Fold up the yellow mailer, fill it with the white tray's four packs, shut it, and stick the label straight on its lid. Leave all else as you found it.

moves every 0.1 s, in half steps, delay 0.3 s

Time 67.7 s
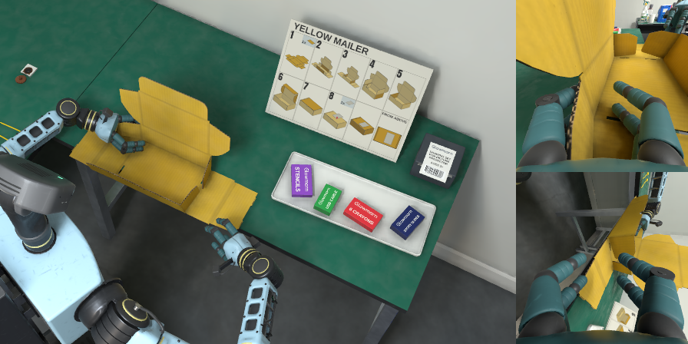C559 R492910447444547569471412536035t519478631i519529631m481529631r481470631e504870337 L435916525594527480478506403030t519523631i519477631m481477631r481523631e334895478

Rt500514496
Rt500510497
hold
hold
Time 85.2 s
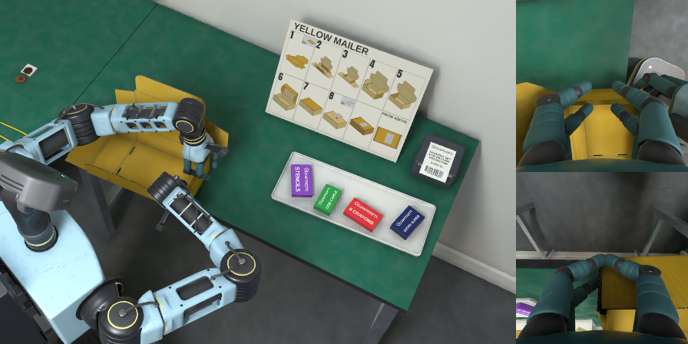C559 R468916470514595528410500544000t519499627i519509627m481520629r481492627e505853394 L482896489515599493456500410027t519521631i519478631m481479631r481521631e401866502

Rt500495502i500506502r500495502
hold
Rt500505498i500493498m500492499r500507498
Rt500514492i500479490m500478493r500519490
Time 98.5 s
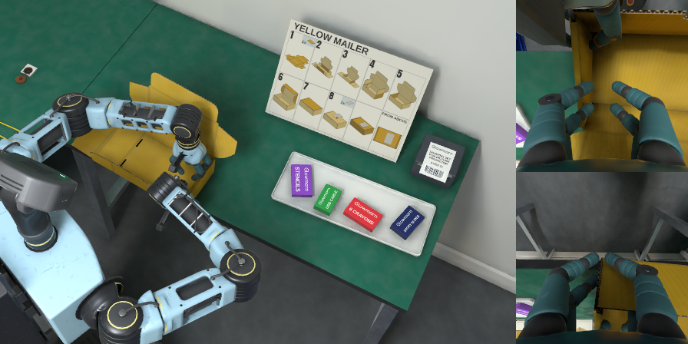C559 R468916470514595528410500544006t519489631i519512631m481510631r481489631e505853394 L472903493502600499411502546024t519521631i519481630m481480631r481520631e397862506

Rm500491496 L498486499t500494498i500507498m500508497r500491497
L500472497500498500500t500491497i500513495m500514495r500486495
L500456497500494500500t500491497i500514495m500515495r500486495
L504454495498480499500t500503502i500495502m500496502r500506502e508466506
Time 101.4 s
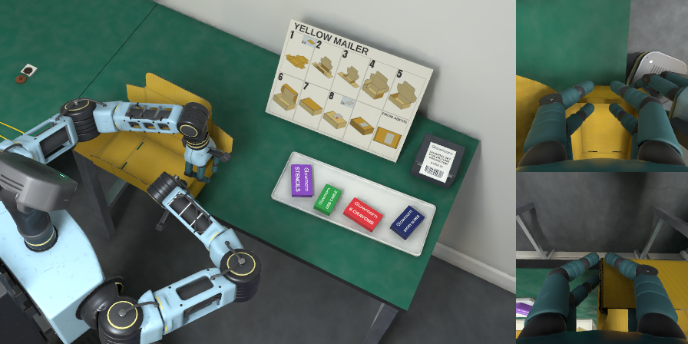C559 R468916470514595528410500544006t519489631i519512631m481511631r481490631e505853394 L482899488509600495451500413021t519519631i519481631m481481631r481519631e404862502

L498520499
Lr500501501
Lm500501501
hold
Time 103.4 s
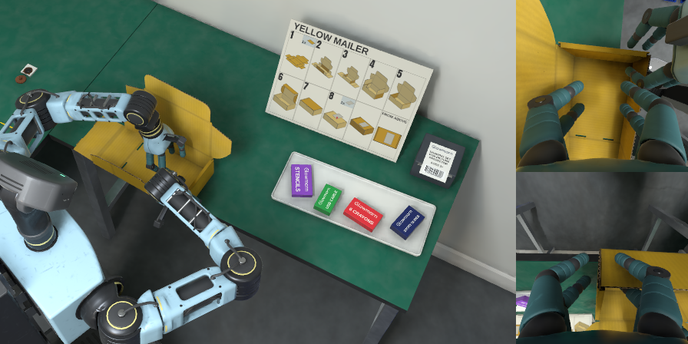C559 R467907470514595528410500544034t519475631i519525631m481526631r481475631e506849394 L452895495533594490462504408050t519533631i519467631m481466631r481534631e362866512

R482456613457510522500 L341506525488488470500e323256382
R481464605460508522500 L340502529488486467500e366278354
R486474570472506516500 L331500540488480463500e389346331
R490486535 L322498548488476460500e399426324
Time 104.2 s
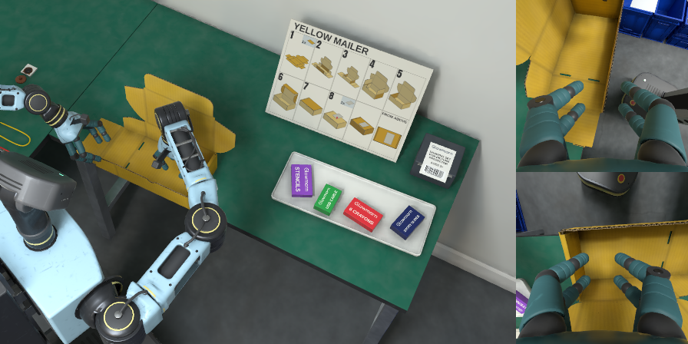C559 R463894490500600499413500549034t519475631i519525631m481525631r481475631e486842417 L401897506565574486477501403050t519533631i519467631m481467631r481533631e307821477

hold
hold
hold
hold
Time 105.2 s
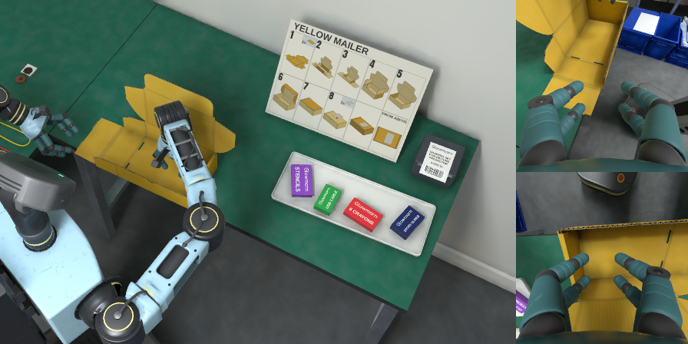C559 R463894490500600500413501549034t519475631i519525631m481525631r481475631e486842417 L387897509575564487483500401050t519533631i519467631m481467631r481533631e302824465

R481524511504496518500t500496500i500504500m500504500r500496500
R464548523504492534500t500484500i500516500m500516500r500485500
R456570524503492541500t500484500i500516500m500516500r500484500
R456580514504492537500i500513500m500513500
R464580497
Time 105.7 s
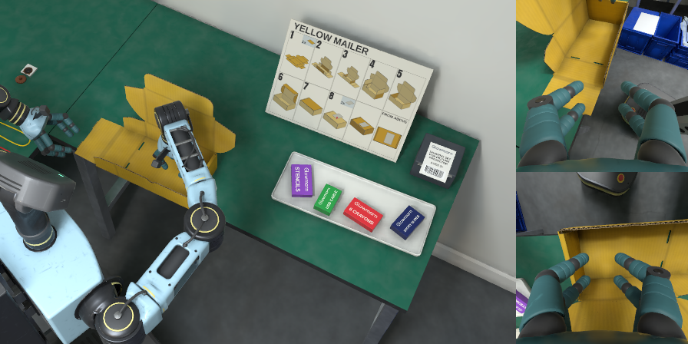C559 R462895491497600500413497549037t519473631i519527631m481527631r481473631e485844418 L387897509575564487483500401050t519533631i519467631m481467631r481533631e302824465

R472576483504496514500
R478556473
R483536469
R486516469502502501500
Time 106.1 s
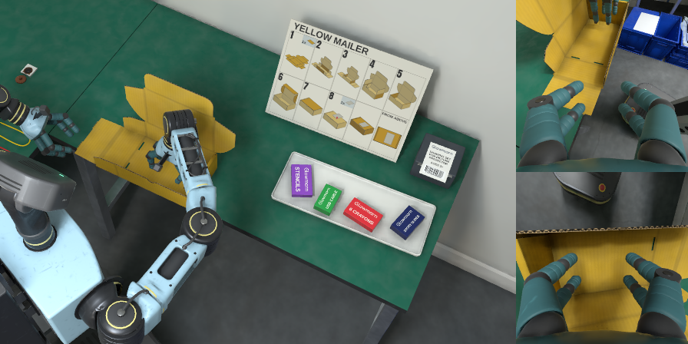C559 R455907493479598501413481545066t519459631i519541631m481541631r481459631e484853417 L387897509575564487483500401050t519533631i519467631m481467631r481533631e302824465

R487506472
R489500476
R487500477499502502500
R489500479
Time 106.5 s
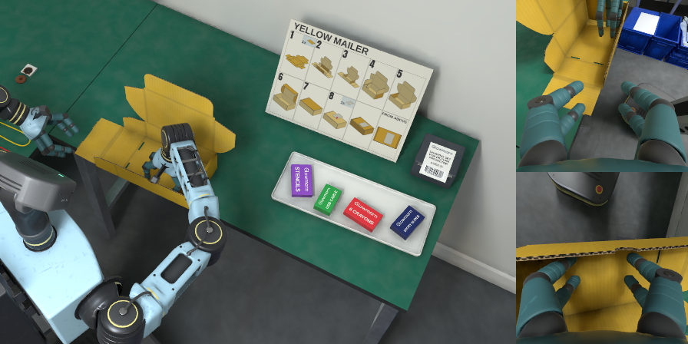C559 R453913489478597502413479545067t519458631i519541631m481542631r481459631e487857414 L387897509575564487483500401050t519533631i519467631m481467631r481533631e302824465

R492500481498504499500t500499500e509492495 L501502496
R504502498499502489500e494486508 L507518488502498501500e497512500
R522504517499500479500 L513536477502496501500e496522505
R532508533497498472500 L521550470
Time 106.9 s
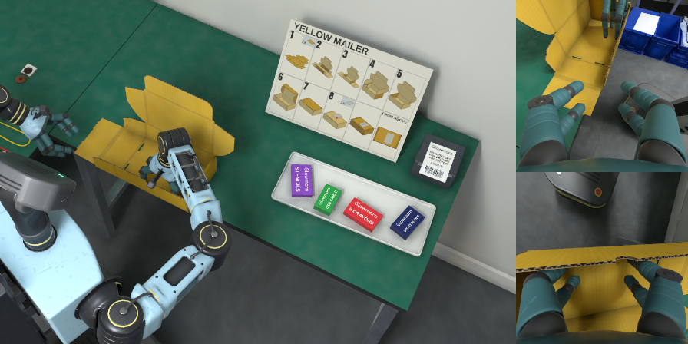C559 R451913486477597502414479546067t519458631i519542631m481542631r481459631e489857413 L387897509575564487483500401050t519533631i519467631m481467631r481533631e302824465

R538508542498498468500 L523556467501496498500
R533514539498500470500 L524558466501496498500
R528520529500500477500 L523556465501494498500
R518530516500500484500 L517540472
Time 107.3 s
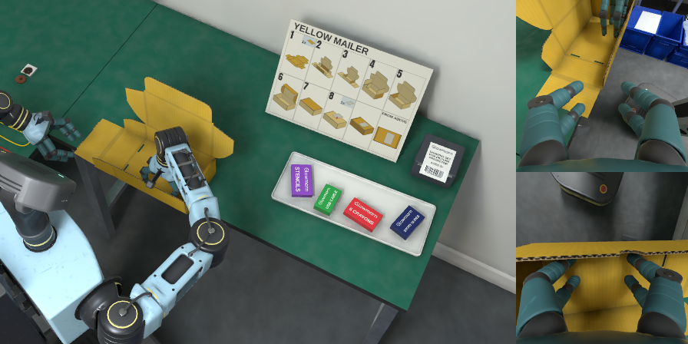C559 R454914489487599501412488546068t519458631i519542631m481542631r481459631e485854417 L389902506575565488485500401050t519533631i519467631m481467631r481533631e301828466

R511534506
R504528501501500496500
L501502496
hold
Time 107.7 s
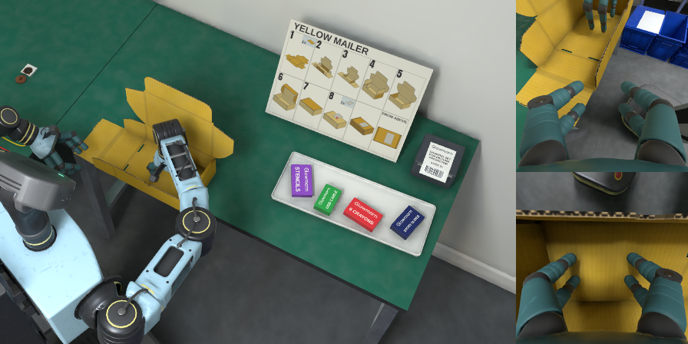C559 R458918494499600500411499546068t519458631i519542631m481542631r481458631e479854420 L392910502576564491487501401050t519533631i519467631m481467631r481533631e302830469

hold
hold
Rt500501500
Rr500499500
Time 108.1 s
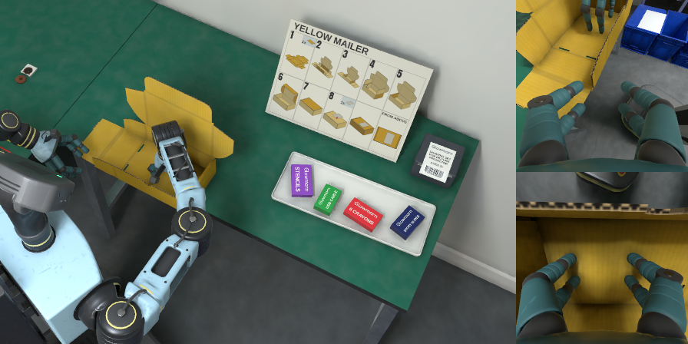C559 R459919494500600500411500546068t519458631i519542631m481542631r481459631e478854421 L392911501576564491488501401050t519533631i519467631m481467631r481533631e302830469

Rr500499501
Ri500501501 L504500501
Rt500501501
Rm500500501r500498501
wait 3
L537514524499506502500
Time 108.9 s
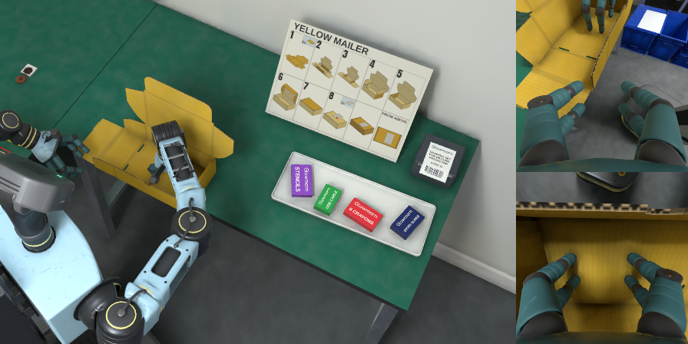C559 R459919494500600500411500546068t519458631i519542631m481542631r481459631e478854421 L393911501576564491488501401050t519533631i519467631m481467631r481533631e302830470

L573526547499512502500
Ri500501500r500497500 L594526571499520502500
Rm500500499 L598516582499526502500
L602506575502532501500
L605500560502538501500
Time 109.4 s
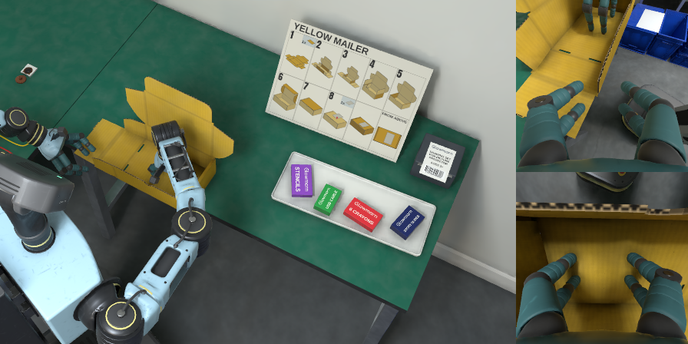C559 R459919494500600500411500546068t519458631i519542631m481542631r481459631e478854420 L400914506575564486482500402050t519533631i519467631m481467631r481533631e306834481

L614498533502544501500
R501514498 L617498506500550500500
L612498474501552498500
Rt499501499 L599498448501552498500t500498500
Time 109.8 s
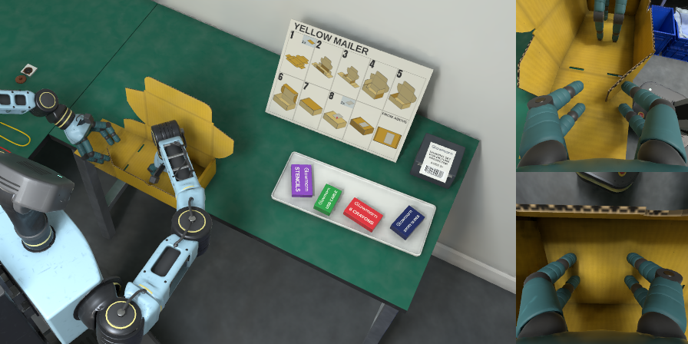C559 R458919494500600500411500546068t519458631i519542631m481542631r481458631e478854421 L415915516571565472464499407051t518534631i519467631m481467631r481533631e319842498

L575500427501548498500
Rr500497500 L554500418502542501500t500499499
Ri500502501r500497500 L531500435500530500500
Rt501499501 L510500465500514500500
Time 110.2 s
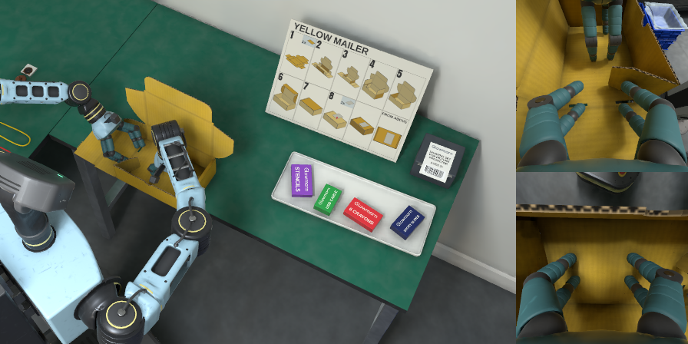C559 R458919494500600500411500546067t518458631i519542631m481542631r481458631e478854421 L430914510561564453440500420049t518533631i519467631m481467631r481533631e333848508

L470500509500488500500
L430500547500462500500
L397498576502442501500t501501501
L382496595502432504500t501502501
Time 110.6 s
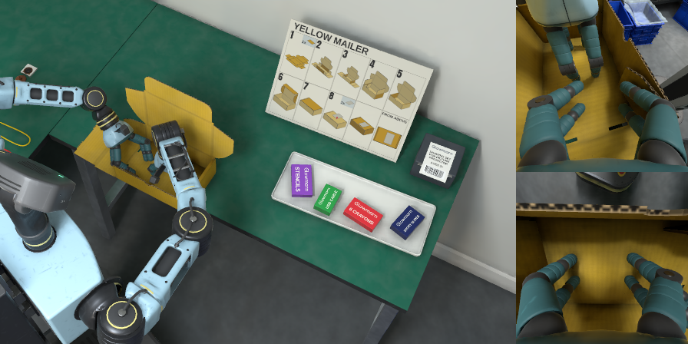C559 R459919494500600500411500546067t518459631i519542631m481542631r481458631e478854421 L433914503555564447431500427048t518532630i519467631m481467631r481533631e336850509

L381496613504430511500
L394496625506432518500e437466448
Rt501498500 L438494634509442525500t499500500e478488480
Ri500503500 L488494628507454523500
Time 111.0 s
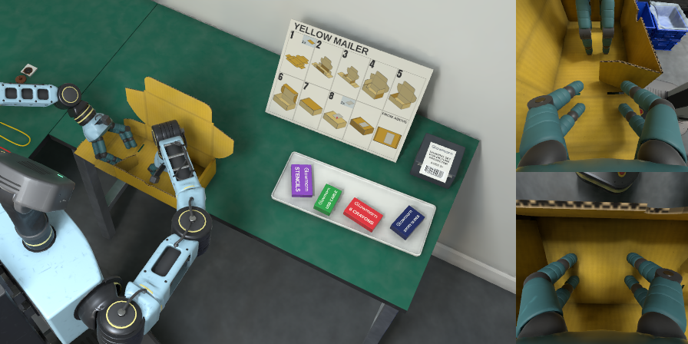C559 R458919494500600500411500546067t518459631i519541631m481542631r481457631e478854421 L417914516568566468458499409050t519533631i519467631m481467631r481533631e321843500

Rr500499500 L547498585503470505500
L582502529500484487500
L573504468497496478500
L546504432499504479500
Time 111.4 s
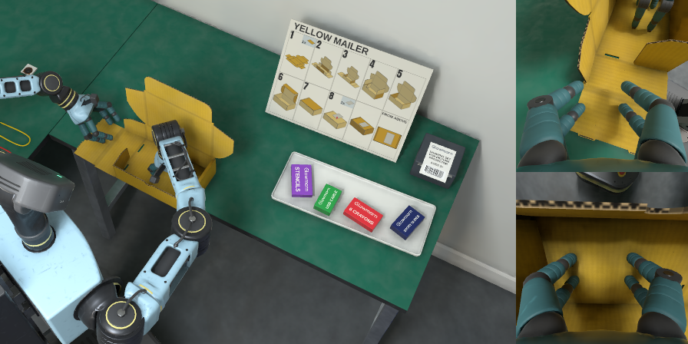C559 R458919494500600500411500546067t519458631i519542631m481542631r481457631e478854421 L411914536567573488483499401050t518533631i519467631m481467631r481533631e320842499

Ri500503501m500500501 L521502435
L507500455499504492500
hold
Rr500500501
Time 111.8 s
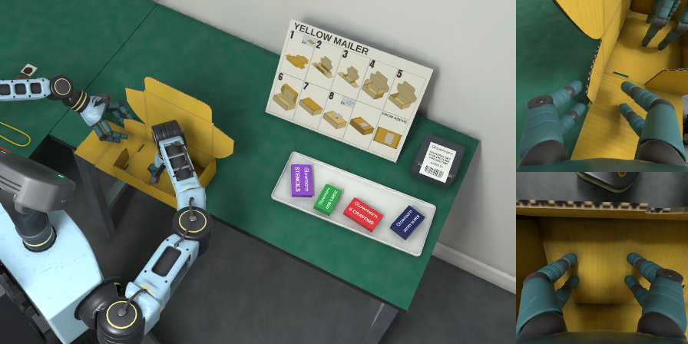C559 R459919494500600500411500545067t519458631i519542631m481542631r481457631e478854421 L420914530574566488484500401050t518533631i519467631m481467631r481533631e322844500

hold
Rt500498500
hold
Ri500504500
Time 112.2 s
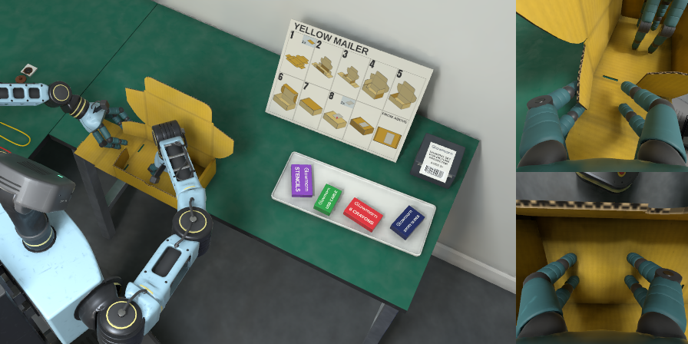C559 R459919494500600500411500545067t519458631i519542631m481542631r481457631e478854420 L420914528575565487483500401051t518533631i519466631m481467631r481533631e321843500

L501500498i500501500
hold
Rt499499501 Lm500501500
Rr500501500
Rt499500501
Ri500501500m500499500
Rt500504500i500493500m500493500r500507500
Rt500508499i500487499m500487499r500512499 Li500502500
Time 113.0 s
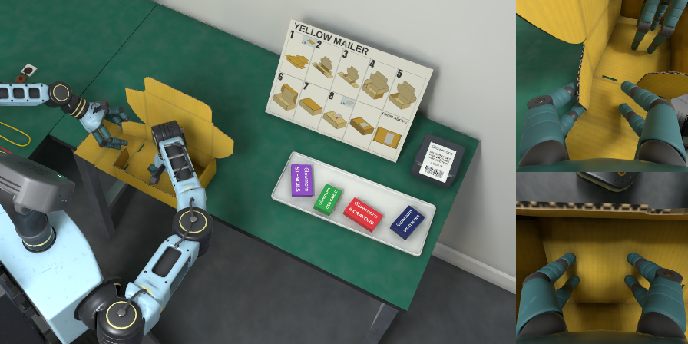C559 R459919494500600500411500546069t519457631i519542631m481542631r481458631e478854420 L420914527575565487483500401051t518533631i519466631m481467631r481533631e321843500

Rt500509499i500486499m500486499r500513499 L499500479500502500500
Ri500489499m500488499 L494500447500504500500
Rt500503500i500495500m500495500r500505500 L501500417500506500500
Rt500500501i500500501m500500501r500501501 L523500403500508500500
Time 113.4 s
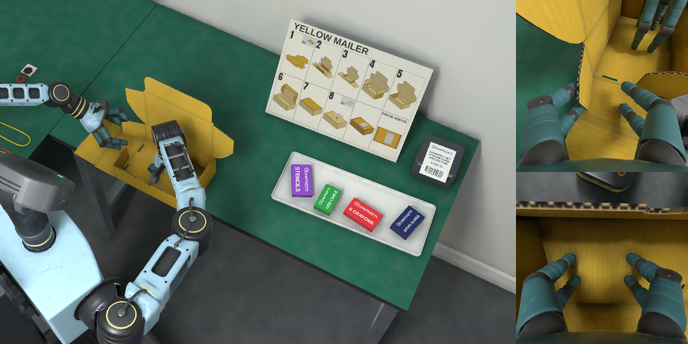C559 R459919494500600500411500546060t518461631i519537631m481538631r481463631e478854421 L420914527575565487483500401051t518533631i519467631m481467631r481533631e321843500

Rt500499501i500502501m500503501r500499501 L554500412500508500500
Rt500498501i500503501m500504501r500497501 L582500435
Ri500504500m500505500 L598500463500502500500
Rt500497500i500505500r500496500 L605498493500496500500i500503500
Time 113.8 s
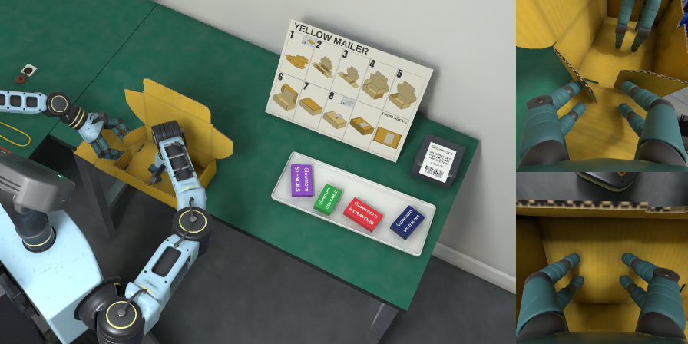C559 R459919494500600500411500546056t518462631i519535631m481534631r481465631e478854421 L422915515575565485480500402051t518533631i519466631m481467631r481533631e320842499

Rm500506500r500495500 L588498508500494500500
L557498512t501500500i500501500
Ri500505501 L504498518
Rm500505501 L443498534i500499500
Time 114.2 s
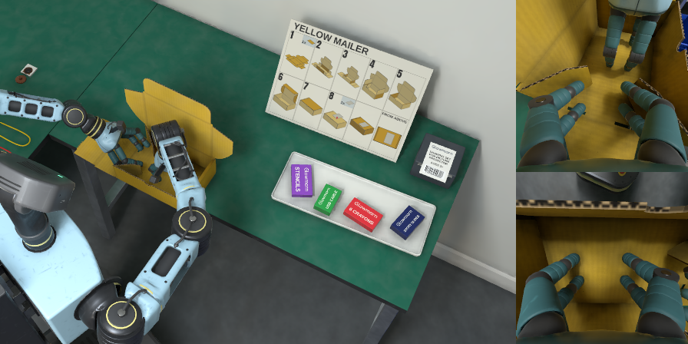C559 R459919494500600500411500546057t518462631i519535630m481535630r481464631e478854421 L437915511574565484480499402048t518533631i519469631m481467631r481533631e328848505

L396498545507502498500i500498500
Rt500496501i500506501 L373494542518512496500t499500500
Rt500496500r500496500e498506499 L375490524535524492500i500497500e425452436
L388486496555538488500
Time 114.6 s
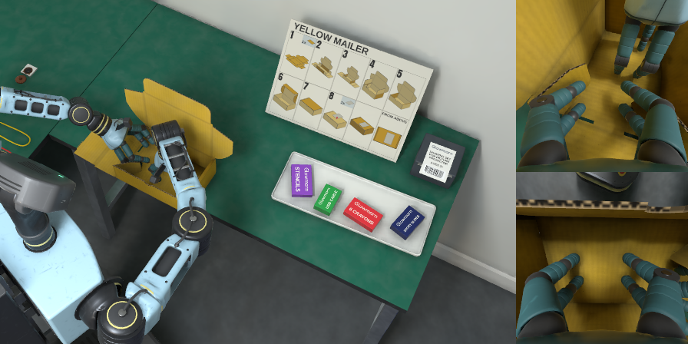C559 R459919494500600500411500546057t518462631i519536631m481537631r481463631e478854421 L433915515575565486481500402047t519533631i519470631m481467631r481533631e326846504

L403484475572548483500
L414484460580556482500
L419482454583558481500
L422482454583560481500
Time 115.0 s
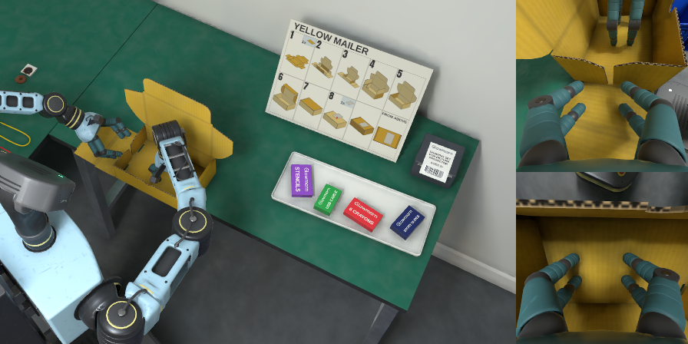C559 R459919494500600500411500546058t518461631i519536631m481537631r481461631e478854420 L415913517576564489467524409050t518533631i519467631m481467631r481533631e315839494

L423482452584560480500
L423482452584560480500
L424482451584560480500
L426482452586560481500
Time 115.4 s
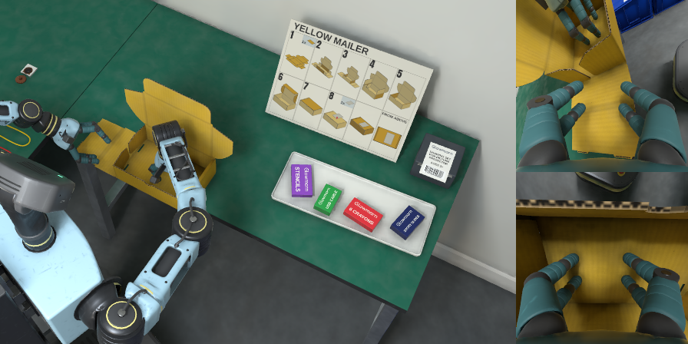C559 R459919494500600500411500546058t518461630i519536631m481537631r481461630e478854420 L401910510580560493446566447050t518533631i519467631m481467631r481533631e305837479

L438486459572550483500
L461490472547534489500
hold
hold
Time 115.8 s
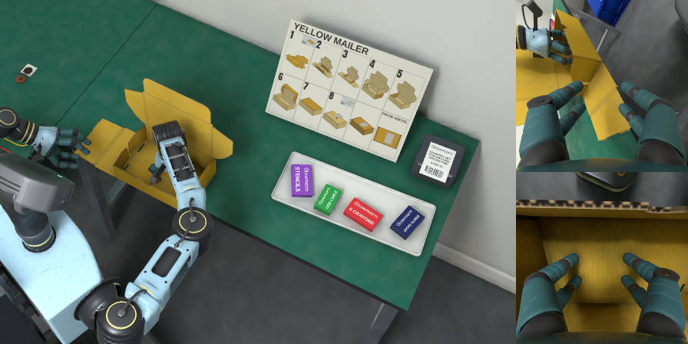C559 R459919494500600500411500546058t518461630i519536631m481537631r481461630e478854420 L391907504583555494445583491050t518533631i519467631m481467631r481533631e298842459

L498500496503504500500
hold
hold
hold
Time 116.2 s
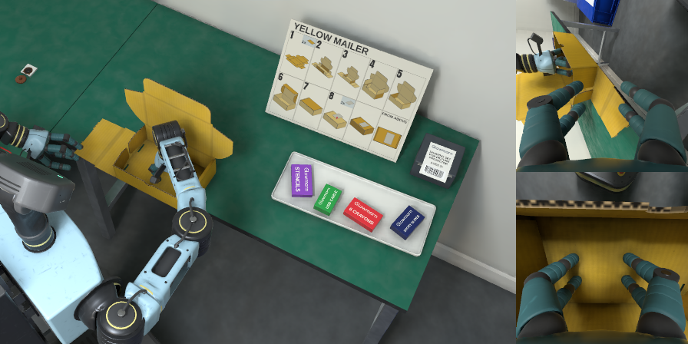C559 R459919494500600500411499546059t518461630i519536631m481537631r481461630e478854420 L389907502584553493447585504050t518533631i519467631m481467631r481533631e298843455

L535500523503502525500t500505500i500495500m500495500r500505500
L569498544506504551500
L604498559508508570500m500495500e565432696
L626496563509508576500
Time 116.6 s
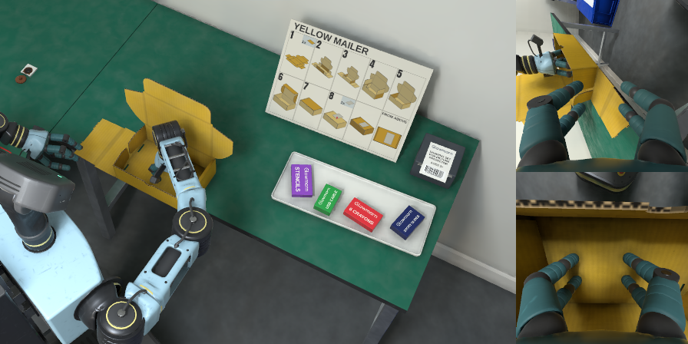C559 R459919494500600500411500546059t518461630i519536631m481537631r481461630e478854420 L389907503583555493445583504051t518534631i519466631m481467631r481534631e298843456

L636496563511506577500
L632494565513502574500
L598492554512498555500
L560492534
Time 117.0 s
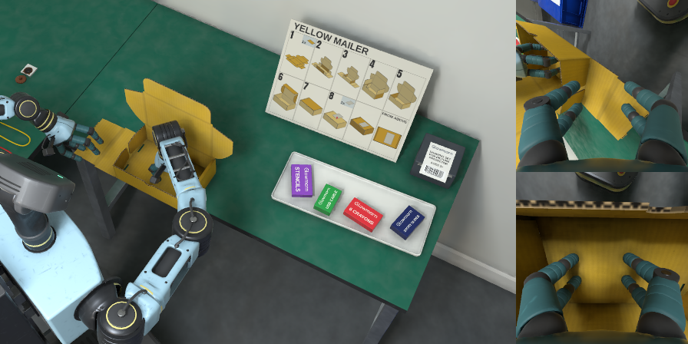C559 R459919494500600500411499546059t518461630i519536631m481537631r481461631e479854420 L404908512555583490418556511060t518538631i519462631m481462631r481538631e309835486

hold
hold
hold
hold
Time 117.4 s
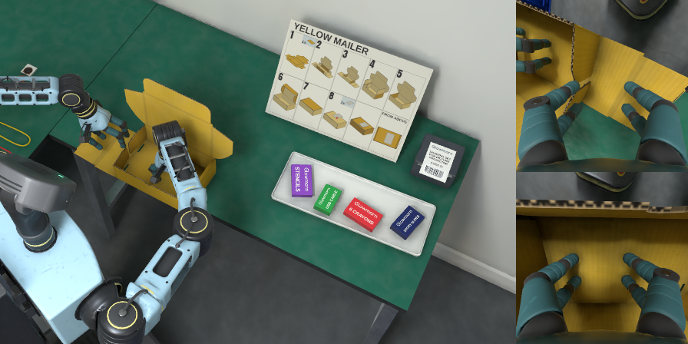C559 R459919494500600500411499546059t519461630i519536631m481537631r481461630e479854420 L415907518534594494407535513060t518538631i519462631m481462631r481538631e324843502

hold
hold
hold
hold
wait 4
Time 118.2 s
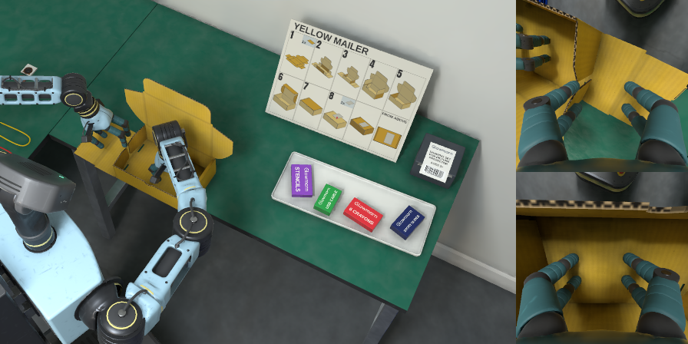C559 R459919494500600500411499546059t519461630i519536631m481537631r481460630e479854420 L416907519534594495407534513060t518538631i519462631m481462631r481538631e324843502

hold
L500500500
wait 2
Le502498501
Le502498501
Le502500501
Le503500500
Le501500498
Le500500500
Le502500501
Le501500498
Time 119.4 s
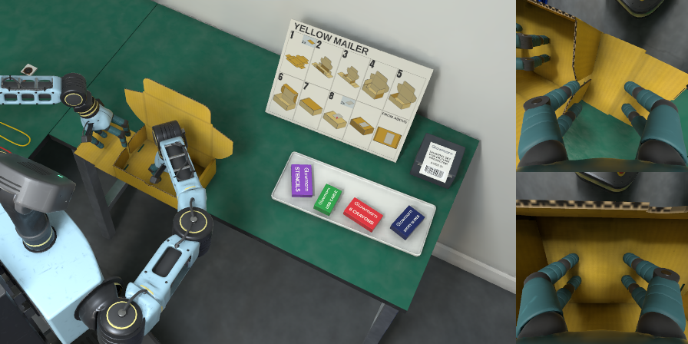C559 R459919494500600500411499546059t519461630i519536631m481537631r481460630e479854420 L416907519534594495407534513060t518538631i519462631m481462631r481538631e324843502

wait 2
L519472482501520506500
L538444464504540511500
L555420449504558514500
L559414447506562515500
L545434459504548511500
hold
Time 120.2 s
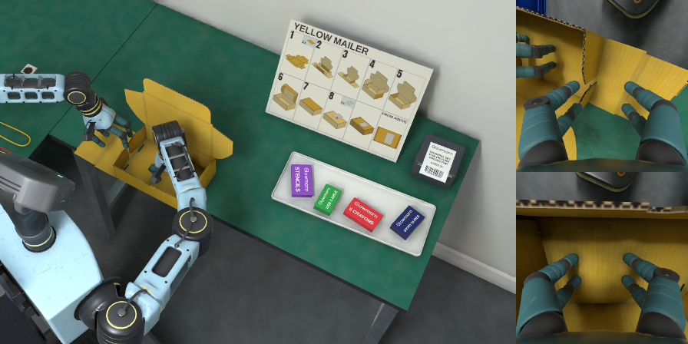C559 R459919494500600500411499546059t519461630i519536631m481537631r481460630e479854420 L420901515529595492409530528060t518538631i519462631m481462631r481538631e329844506

hold
hold
hold
hold
